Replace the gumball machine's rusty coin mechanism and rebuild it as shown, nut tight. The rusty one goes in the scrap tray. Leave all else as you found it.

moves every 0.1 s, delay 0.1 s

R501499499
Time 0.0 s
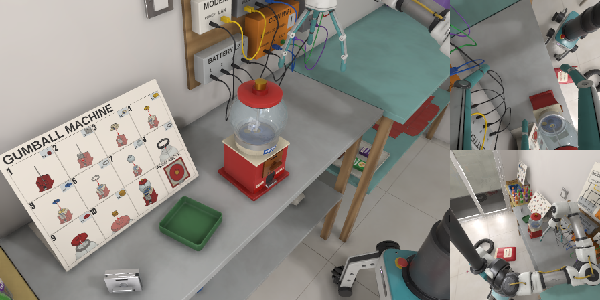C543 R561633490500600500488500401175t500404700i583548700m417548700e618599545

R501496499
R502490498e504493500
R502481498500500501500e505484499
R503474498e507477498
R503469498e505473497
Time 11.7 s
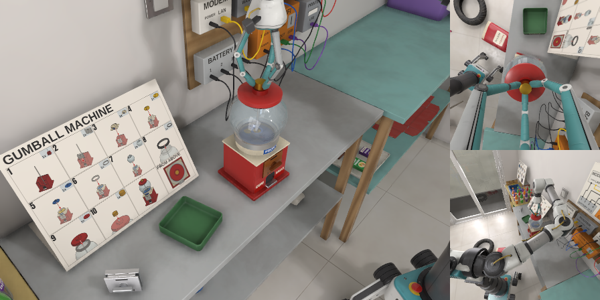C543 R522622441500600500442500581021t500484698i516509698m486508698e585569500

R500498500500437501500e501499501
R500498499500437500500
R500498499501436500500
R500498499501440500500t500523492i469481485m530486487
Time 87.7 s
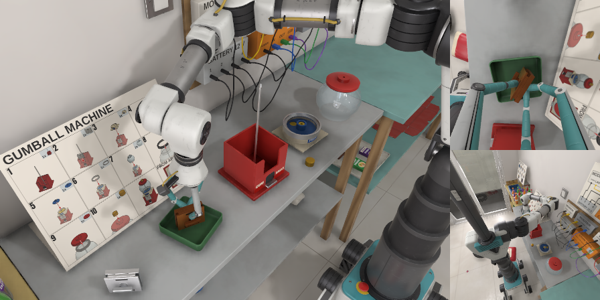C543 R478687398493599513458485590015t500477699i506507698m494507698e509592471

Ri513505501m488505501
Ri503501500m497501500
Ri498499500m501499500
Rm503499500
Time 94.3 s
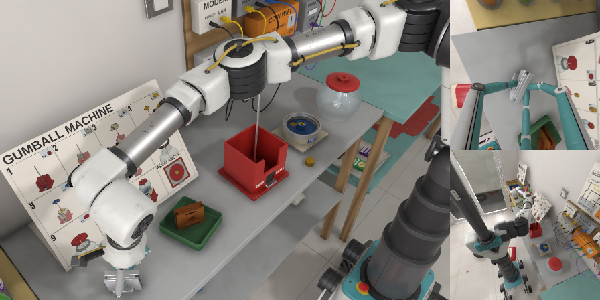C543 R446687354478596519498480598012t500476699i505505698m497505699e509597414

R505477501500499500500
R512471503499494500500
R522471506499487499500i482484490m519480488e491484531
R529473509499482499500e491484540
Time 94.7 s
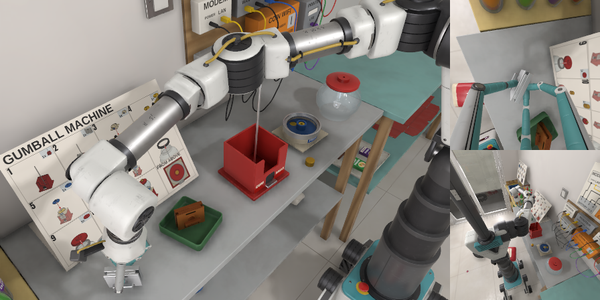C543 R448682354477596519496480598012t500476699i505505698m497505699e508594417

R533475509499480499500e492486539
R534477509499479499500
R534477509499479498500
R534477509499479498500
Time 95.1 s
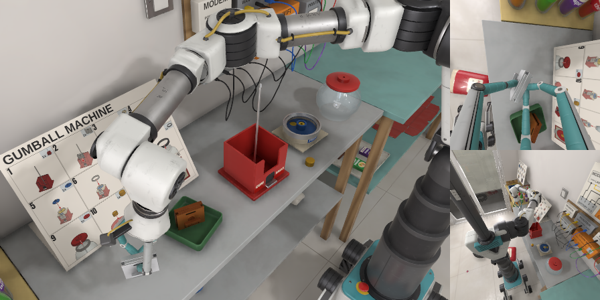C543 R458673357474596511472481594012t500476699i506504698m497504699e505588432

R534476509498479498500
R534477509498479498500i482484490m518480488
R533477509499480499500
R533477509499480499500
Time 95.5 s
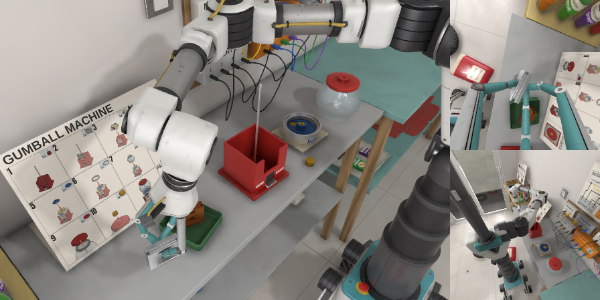C543 R471665360474597501445484582011t500476699i505504698m497504699e504585448

R534477509499479499500
R534477509499479498500
R533477509499479498500i483484491m518480488
R532477509499479499500
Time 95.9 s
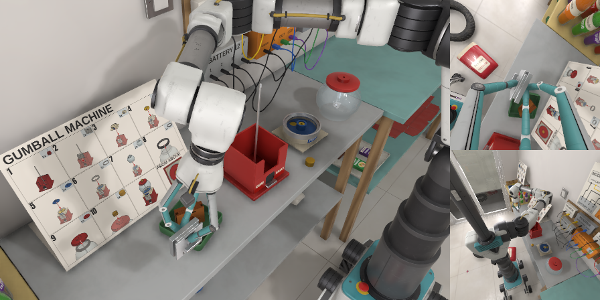C543 R481658362475597494427486567011t500476699i505504698m497504699e505583456

R532478509499479499500
R529480508499482499500
R524483506499485498500i484485491m517480488
R515489503499491499500
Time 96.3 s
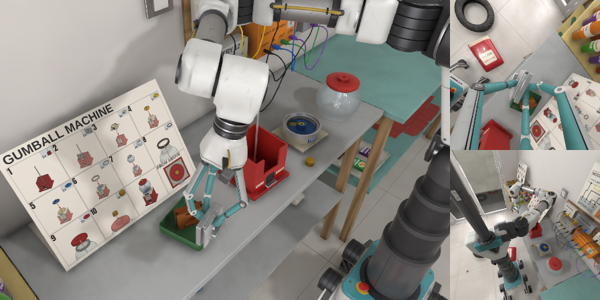C543 R493651365479597486412487546011t500475699i505504698m497504699e507582464

hold
hold
Ri485485492m517480489
hold
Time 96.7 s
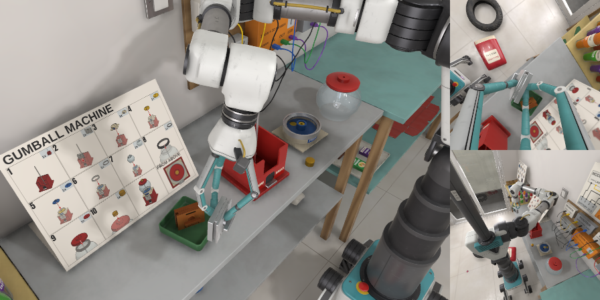C543 R496648366481597484409488539011t500475699i505504698m497504699e507581466

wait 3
R501499500
hold
Rt499524492i486485492m516479489
hold
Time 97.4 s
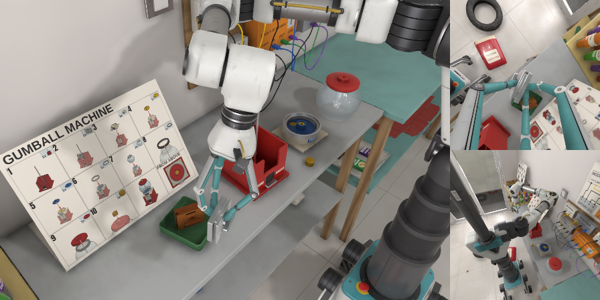C543 R496649366481597484409488539011t500475699i505504698m497504699e507581466

hold
B498502496
B493507486
B487515471
Rt499525492i487485492 B481523457
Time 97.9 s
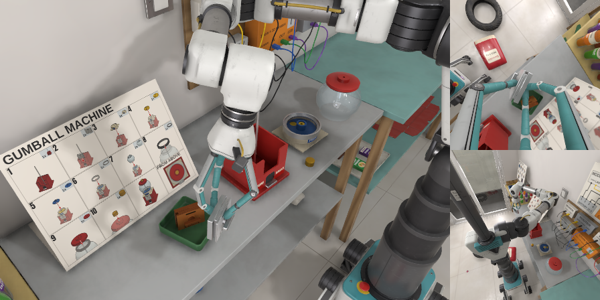C543 R496649369481597484410489541011t500475699i506503698m497503699e510581468

B475530445
B471535437
B469538431
B468538429
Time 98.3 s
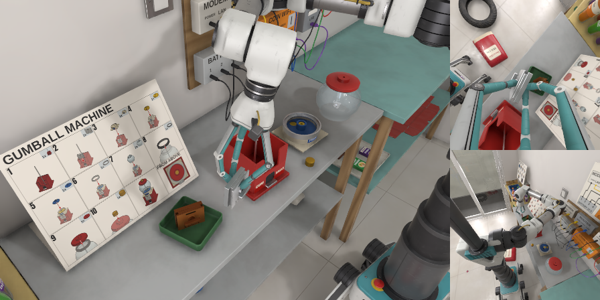C543 R509649395478597488419488557011t500475699i506503698m497503699e545581492

B469536432
Rt499525492i488485493m515479490 B472533438
B476528446
B482522458
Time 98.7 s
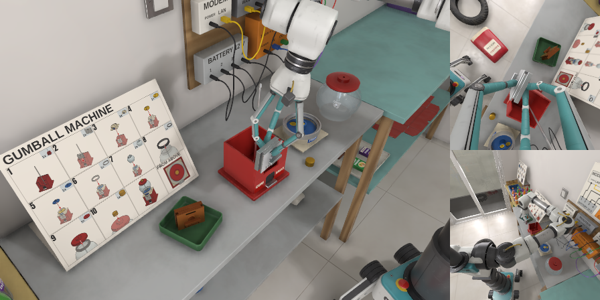C543 R527648416476597492430488571011t500475699i506503698m497503699e574581505

B488514473
B495506488
hold
hold
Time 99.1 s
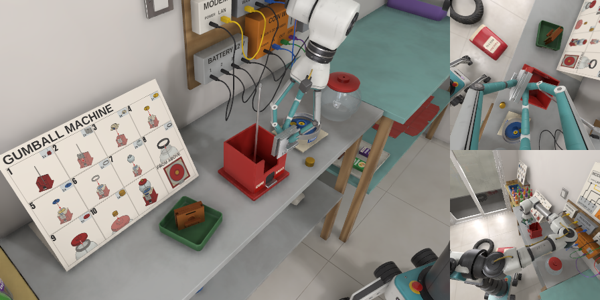C543 R536648426475597495437488577011t500474699i506503698m497503699e592582511

hold
hold
hold
hold
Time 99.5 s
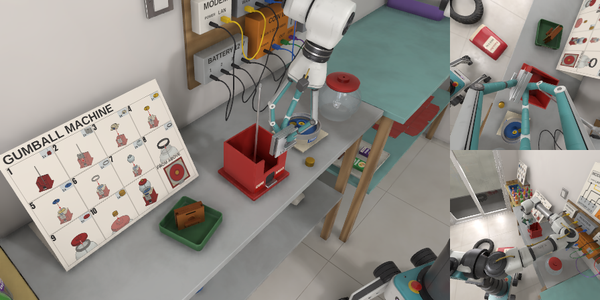C543 R535649428476597494437489577011t500474699i506503698m497503699e591582511

hold
hold
hold
R496500505t499526491i489485493
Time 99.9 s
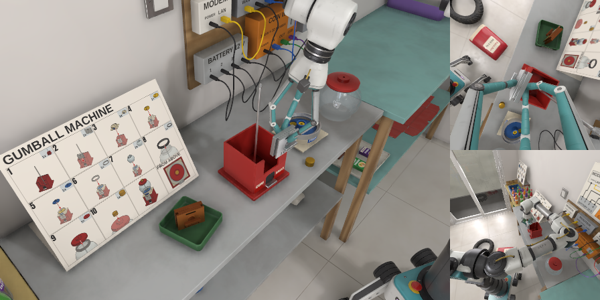C543 R535649427476597494437488577011t500474699i506503698m497503699e591581511

R491502511500499500500
R487504515500498500500
R487505514
R491507509
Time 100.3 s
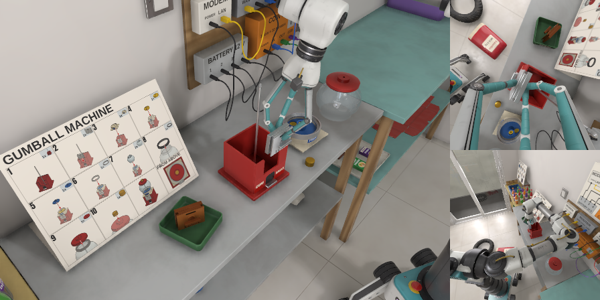C543 R531650431476597494435489575011t500474699i506503698m498503699e593582512

R496509505
R500510502
R501509500
R501505499
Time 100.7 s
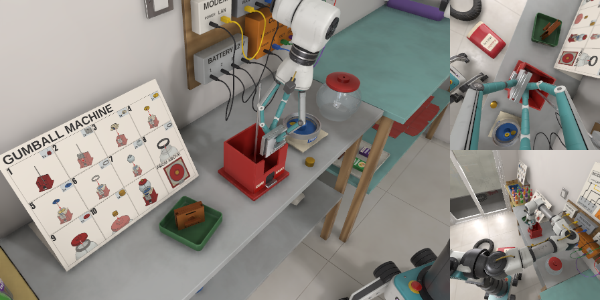C543 R530654433476597494435488575011t500474699i506503698m498503699e593583513

hold
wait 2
R503500499
R503502499499501501500
R503503499499502501500
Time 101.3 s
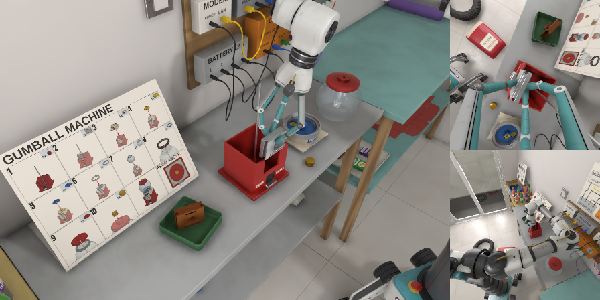C543 R530656433476597494435488575011t500474699i506503698m498503699e593584513

R502503499t499526492i490484494m514480490
R501503499
R501502499
R501501499
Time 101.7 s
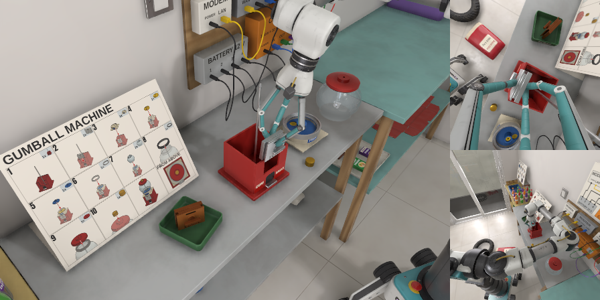C543 R530658433475597494437489577011t500474699i507502698m498503699e593585513

hold
hold
hold
R501493499
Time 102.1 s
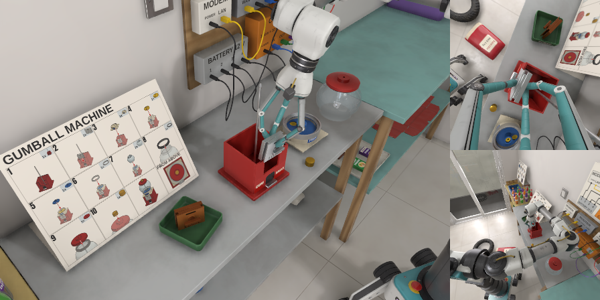C543 R530658433475597493437489577011t500474699i507502698m498503699e593585513

R502487499
R502484499
R502487499
R502495500
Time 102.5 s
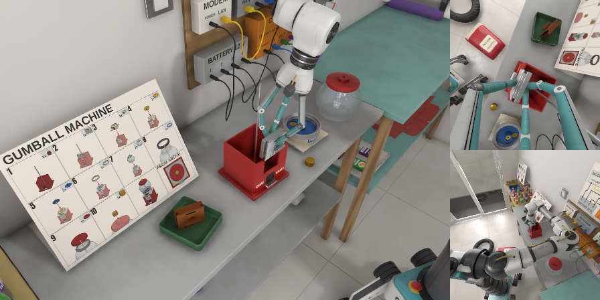C543 R530655432475597493437489577012t500474699i507502698m498503699e593584513

R501502500
R501504500t499526491i488484492m513481490
hold
R502499499
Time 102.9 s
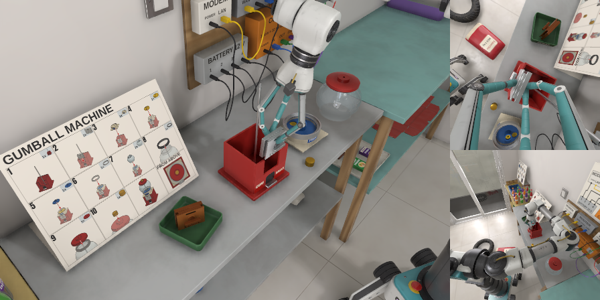C543 R530655433475597494437489577012t500474699i507502698m498503699e593584513

hold
hold
R502499499500501499500
R501501499500503498500
R501502499
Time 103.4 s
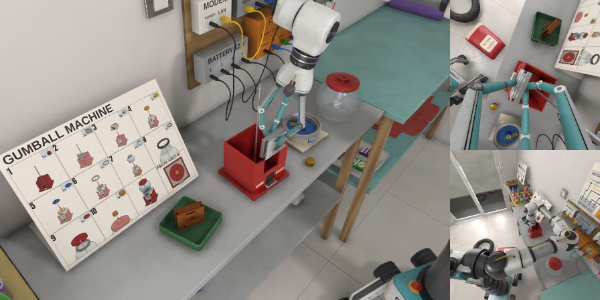C543 R530656433476597494438489577011t500474699i507502698m498502699e593584513

R501503500
R502503500
R502502500
R502502500
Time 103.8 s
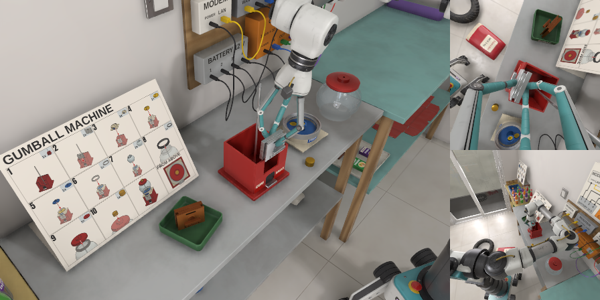C543 R530657433476597494439490578011t500474699i507502698m499502698e593585513

hold
hold
R501496500
R501490500
R501486499
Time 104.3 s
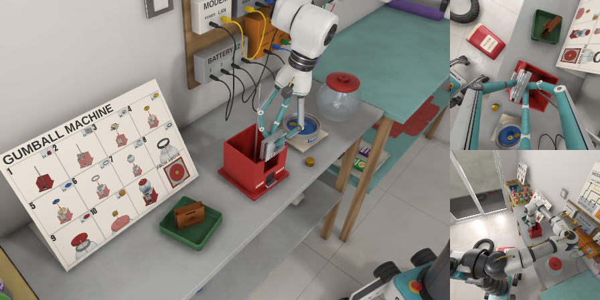C543 R530657433477597494439490578011t500474699i507502698m499502698e593585513

R502486499
R503494499
R502502499
R501504499
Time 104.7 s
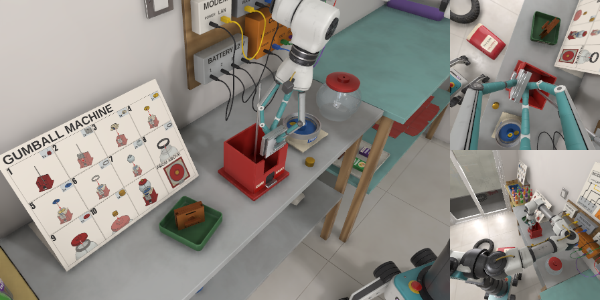C543 R530654433476597494439490578011t500474699i507502698m499502698e593584513

hold
Rt499527492m512481492
hold
hold
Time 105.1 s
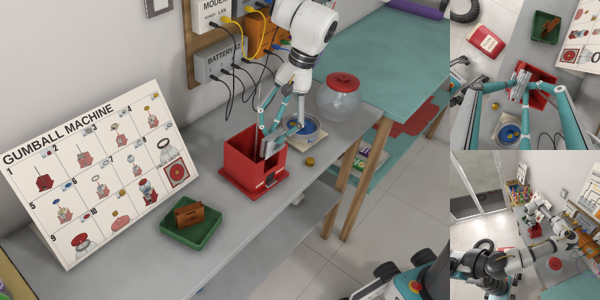C543 R530656433477597494439490578011t500474699i507502698m498502699e593585513

R502500499500501500500
R502501499
R502503500
R502503500
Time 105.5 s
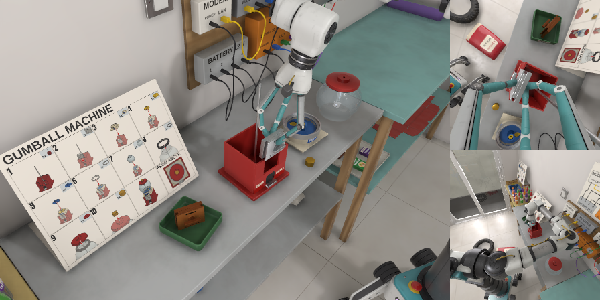C543 R530656433477597494439490579011t500474699i507502698m498502699e593585513

R502503500
R502503499
hold
hold
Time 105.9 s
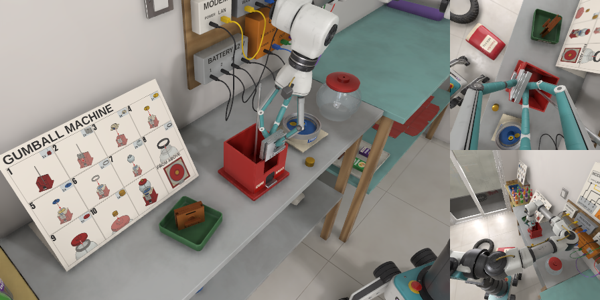C543 R530657433476597494439490579011t500474699i507502698m499502699e593585513

R501502500
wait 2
R501496500
R501490500
R501487499
